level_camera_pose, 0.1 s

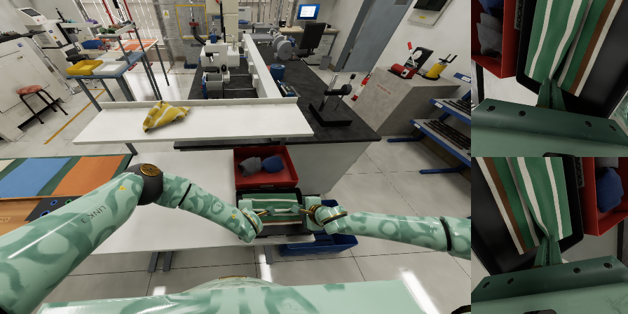R 265 635 284, -12 83 55, -1 -55 83, 2. L 43 634 271, 6 83 55, 7 55 -83, 2. Base. Head -3 48. Camera 687, 0 74 67, 100 0 0
R566659321488583555499445583002 L511659318506583555507555417002 B500500500 E500500

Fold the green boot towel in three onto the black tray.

R566660319487581557500442582000 L511659316505581558507558419000 E499500
